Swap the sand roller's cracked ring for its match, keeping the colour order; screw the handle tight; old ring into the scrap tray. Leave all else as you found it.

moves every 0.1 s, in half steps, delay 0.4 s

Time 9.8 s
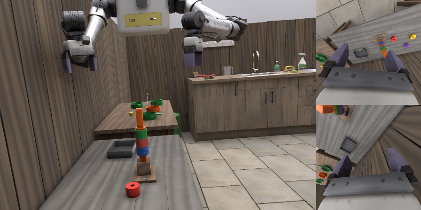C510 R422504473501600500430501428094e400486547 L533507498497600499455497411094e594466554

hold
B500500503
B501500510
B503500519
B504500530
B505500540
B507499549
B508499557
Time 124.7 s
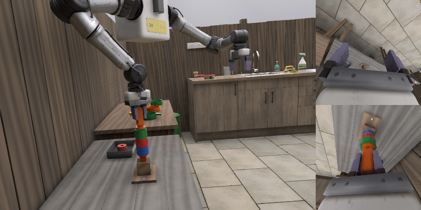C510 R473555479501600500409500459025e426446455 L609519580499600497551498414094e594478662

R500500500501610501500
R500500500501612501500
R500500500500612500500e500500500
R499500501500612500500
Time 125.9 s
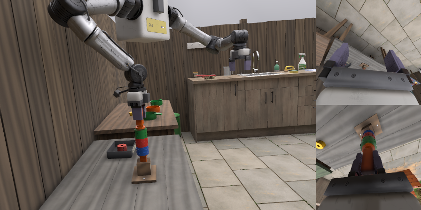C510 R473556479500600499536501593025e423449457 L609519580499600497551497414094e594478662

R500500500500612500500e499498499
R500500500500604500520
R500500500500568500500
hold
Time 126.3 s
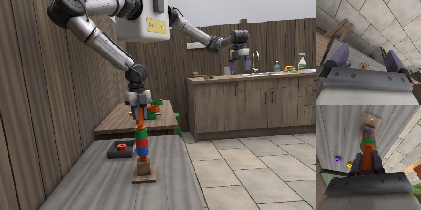C510 R473556479500600500587501550025e421450458 L609519580499600497551497414094e594478662

hold
R500500500500500500500
hold
hold
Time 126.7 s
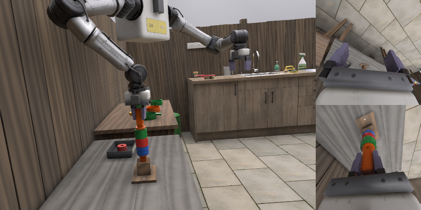C510 R473556479499600500599501485025e421450458 L609519580499600497551497414094e594478662

hold
hold
hold
R500500500500456500500
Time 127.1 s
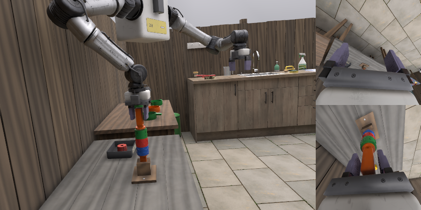C510 R473556479500600500598500482045e421450458 L609519580499600497551497414094e594478662

R500500500500412500500
R500500500500390500500
R500500500500390500500
R500500500500390500500
R500500500500390500500
R499500501500388500500
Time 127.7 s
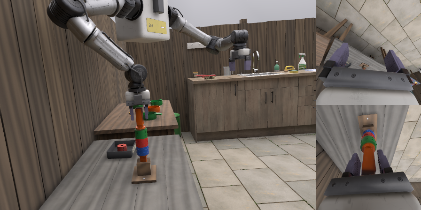C510 R473556479500600500598500521045e421450458 L609519580499600497551497414094e594478662

R500500500500388500500e508492494
R500500500500388500500
R501500499500390500500
R500500500500390500500
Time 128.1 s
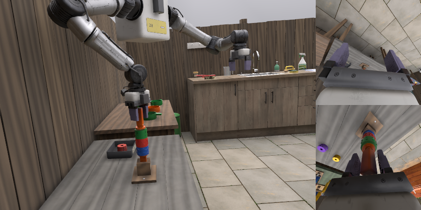C510 R473556479500600500563501578045e422449457 L609519580499600497551497414094e594478662

R500500500500390500500
R500500500500388500500
R500500500500388500500
R500500500500388500500
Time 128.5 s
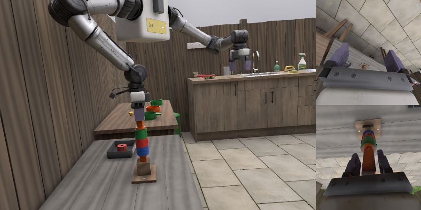C510 R473556479500600500479500598045e423448456 L609519580499600497551497414094e594478662

R500500500500388500500e510494495
R500500500500390500500
R501500499500390500500
R500500500500390500500
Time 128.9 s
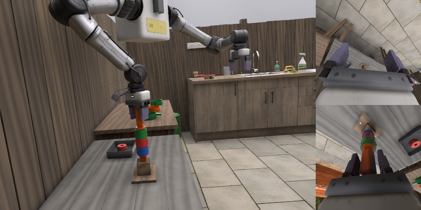C510 R473556479500600500422500562045e424448456 L609519580499600497551497414094e594478662

R499500501500388500500
R500498500500388500500
R500500500500388500500
R500500500500390500500e511492494
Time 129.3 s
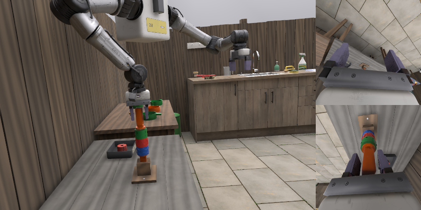C510 R473556479500600500402500479045e426447455 L609519580499600497551497414094e594478662

R500500500501396499500
R500500500501432499500
hold
hold
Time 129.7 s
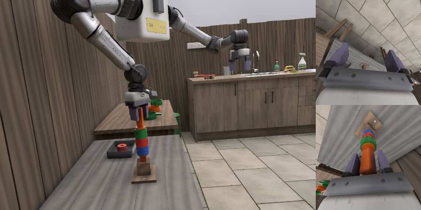C510 R473556479500600500446500416045e427446455 L609519580499600497551497414094e594478662

R500500500500500500460
R500500500500500500460
R500500500500500500460
hold
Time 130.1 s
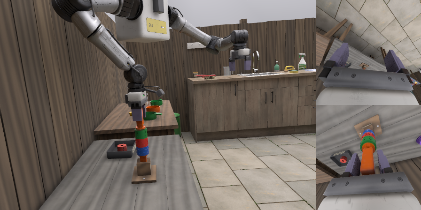C510 R473556479500600501483501401045e428446454 L609519580499600497551497414094e594478662

R500500500500500500460
R500500500500500500465
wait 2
R500500500500508500500
R500500500500544500500
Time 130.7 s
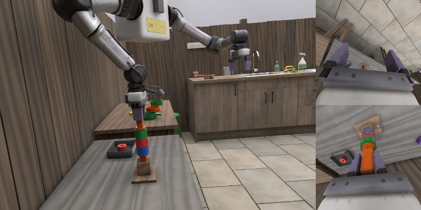C510 R473556479500600501483501401026e428446454 L609519580499600497551497414094e594478662

R500500500500584500500
R500500500500606500500
R500500500500610500500
R500500500500612500500
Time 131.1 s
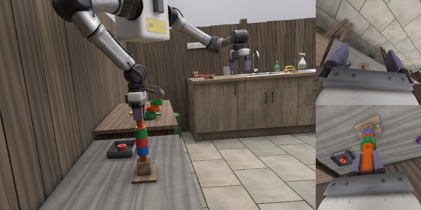C510 R473556479500600500483500402025e428446454 L609519580499600497551497414094e594478662

R500500500500612500500
R499500499500612500500
R499500499501610501500e500500500
R499500499501610501500
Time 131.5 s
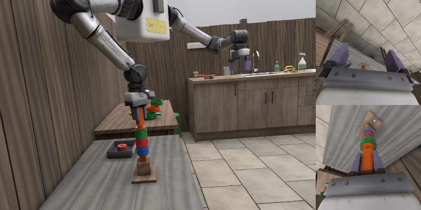C510 R473556479500600500425500434025e426447455 L609519580499600497551497414094e594478662

R501500499501612501500
R500500500500612500500
R500500500500612500500
R500500500500610500500
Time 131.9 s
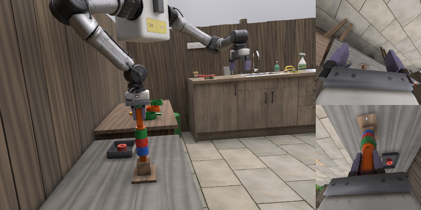C510 R473556479501600500400501497025e425447456 L609519580499600497551497414094e594478662

R500500500501610501500
R500500500501612501500
R500500500500612500500
R499500501500612500500
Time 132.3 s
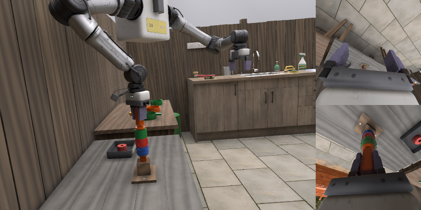C510 R473556479501600500434501576025e424448456 L609519580499600497551497414094e594478662

R499500501500610500500
R500500500500610500500e500500500
R500500500501612501500
R500500500501612501500
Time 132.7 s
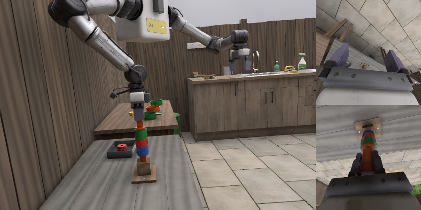C510 R473556479500600500507500600025e423449457 L609519580499600497551497414094e594478662

R500500500500612500500
R499500501500610500500
R500500500500604500520
R500500500500568500500
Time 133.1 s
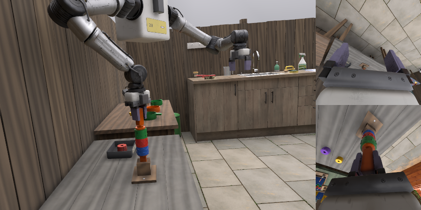C510 R473556479500600500575500566025e422449457 L609519580499600497551497414094e594478662

R500500500500528500500
hold
hold
hold
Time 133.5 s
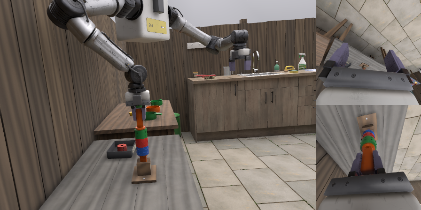C510 R473556479500600500600500495025e421450458 L609519580499600497551497414094e594478662

hold
hold
hold
hold
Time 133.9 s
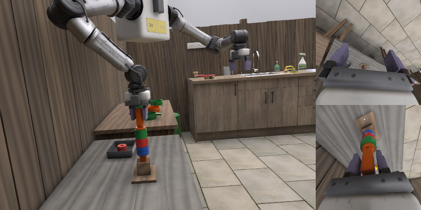C510 R473556479500600500598500482039e421450458 L609519580499600497551497414094e594478662

R500500500500456500500
R500500500500412500500
R500500500500390500500
R500498500500390500500e508492494
R500500500500390500500
R501500499500390500500
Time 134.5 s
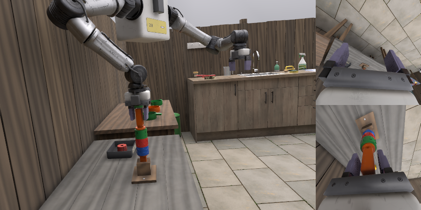C510 R473556479500600500599500484045e421450458 L609519580499600497551497414094e594478662

R499500501500388500500
R500500500500388500500
R500500500500388500500
R500500500500390500500
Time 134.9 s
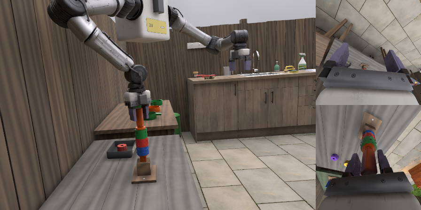C510 R473556479500600500576500565045e422449457 L609519580499600497551498414094e594478662

R500500500500390500500
R500500500500390500500e507494496
R500500500500388500500
R500500500500388500500
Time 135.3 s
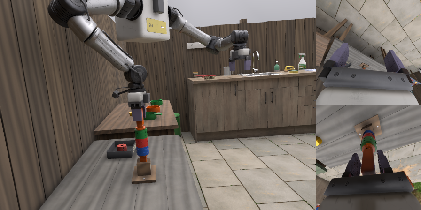C510 R473556479500600500508500600045e423449457 L609519580499600496551497414094e594478662

R500500500500390500500
R500500500500390500500
R500500500500388500500
R500500500500388500500e513496495
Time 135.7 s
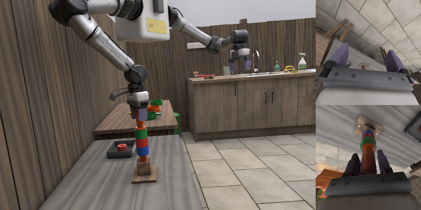C510 R473556479500600500443500582045e424448456 L609519580499600497551497414094e594478662

R500500500499390499500
R501498499499390499500
R499500501500390500500
R500500500500388500500
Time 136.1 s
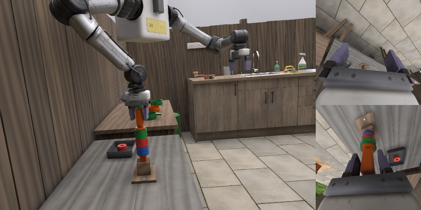C510 R473556479500600500400500508045e425448456 L609519580499600497551497414094e594478662

R500500500500388500500
R500500500500396500500e514492494
R500500500500434500500
R501500499500472500500
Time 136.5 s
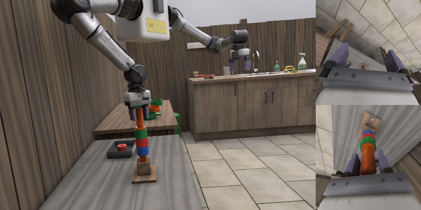C510 R473556479500600500418500443045e427447455 L609519580499600497551498414094e594478662

hold
R499500501500500500460
R500500500500502500460
R500500500500502500460
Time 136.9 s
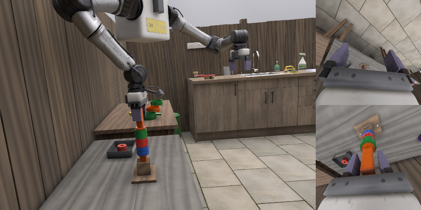C510 R473556479500600500481500402045e429446454 L609519580499600497551497414094e594478662

hold
R500500500500500500460
R500500500500500500466
hold
hold
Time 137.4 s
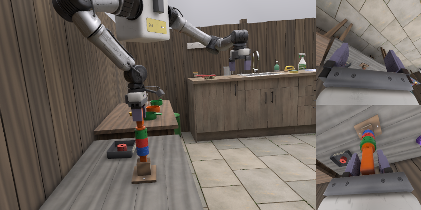C510 R473556479500600500483500402043e429446454 L609519580499600497551498414094e594478662

hold
hold
hold
hold
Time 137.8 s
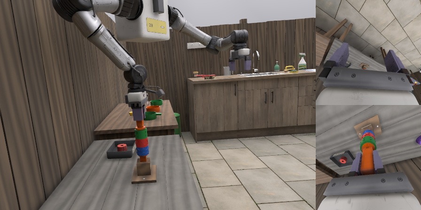C510 R473556479500600500482500402025e429446454 L609519580499600497551497414094e594478662

R500500500500540500500
R500500500500582500500
R500500500500602500500
R500500500500604500500
R500500500500604500500
R500500500500604500500
R500500500500604500500
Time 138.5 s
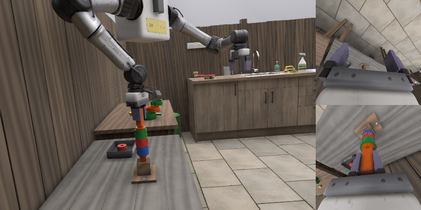C510 R473556479500600500457500410025e428446454 L609519580499600497551497414094e594478662

R500500500500606500500
R500500500500604500500
R499500499500604500500
R499500499500604500500
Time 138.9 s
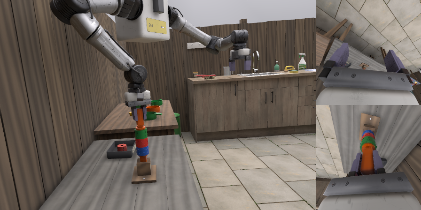C510 R473556479500600500408500462025e426447455 L609519580499600497551497414094e594478662

R499500499500604500500e500500500
R500500500500604500500
R500500500500604500500
R500500500500604500500
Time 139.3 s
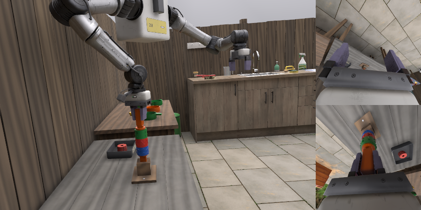C510 R473556479500600500406500534025e424448456 L609519580499600497551497414094e594478662

R500500500500602500500
R500500500500586500500
R500500500500568500500
R500500500500556500500
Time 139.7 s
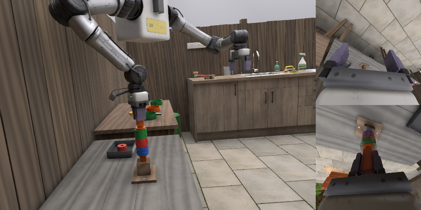C510 R473556479500600500462500592025e424448456 L609519580499600497551497414094e594478662

R500500500500554500500
R500500500500554500500
R499500499500554500500
R499500499500554500500
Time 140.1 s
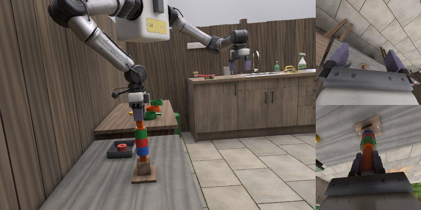C510 R473556479500600500513500599025e423449457 L609519580499600497551497414094e594478662

R500500500500552500500
R500500500500542500500
R500500500500500500500
hold
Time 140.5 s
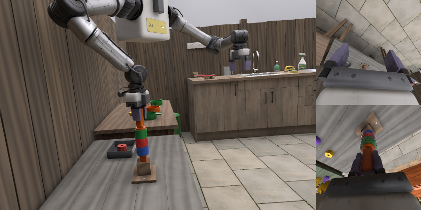C510 R473556479500600500552500585025e422450457 L609519580499600497551497414094e594478662

hold
hold
hold
R500500500500502500524
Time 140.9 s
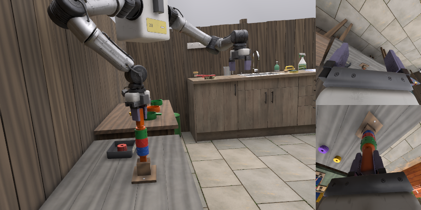C510 R473556479500600500565500576028e422450457 L609519580499600497551497414094e594478662

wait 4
R500500500500502500500
hold
hold
R500476500500500500540
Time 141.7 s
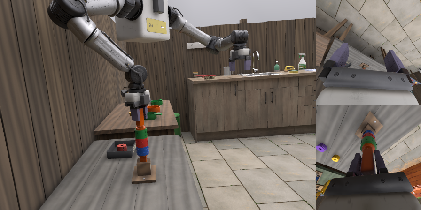C510 R473556479500600500562500579037e422450457 L609519580499600497551497414094e594478662

R500450500500500500540
R501424499500500500540
R510412501499500499540
R533422506490500496540
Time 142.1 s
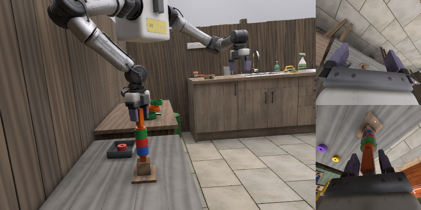C510 R473556479500600500562500578050e422450457 L609519580499600497551497414094e594478662

R556446511480500495532
R580470517473500494500
R593482518471500492500
R578490516476500494500
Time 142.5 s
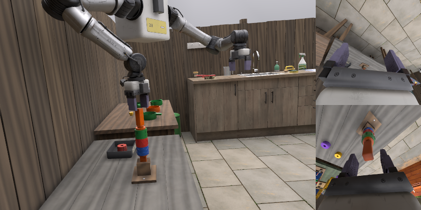C510 R473543479500600500562500578062e417441458 L609519580499600496551497414094e594478662

R554492510483500495500
R524496506491500497500
R507500501496500499500
hold
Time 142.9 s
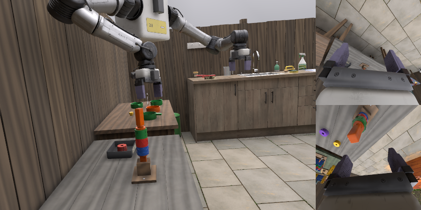C510 R488535482504598483563511577094e424448456 L609519580499600497551498414094e594478662

hold
R500500500
hold
hold
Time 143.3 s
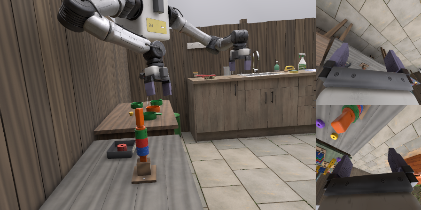C510 R495534483506597475563516576094e430454456 L609519580499600497551497414094e594478662

hold
hold
hold
hold
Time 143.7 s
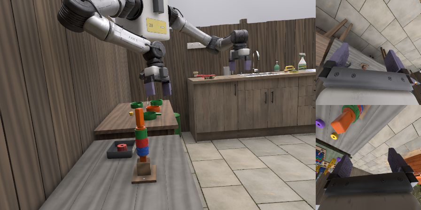C510 R495534483506597475563516576094e430454456 L609519580499600497551497414094e594478662

hold
hold
hold
hold
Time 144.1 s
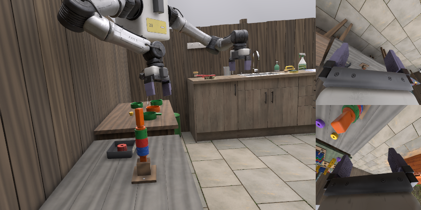C510 R495534483506597475563516576094e430454456 L609519580499600497551497414094e594478662

done
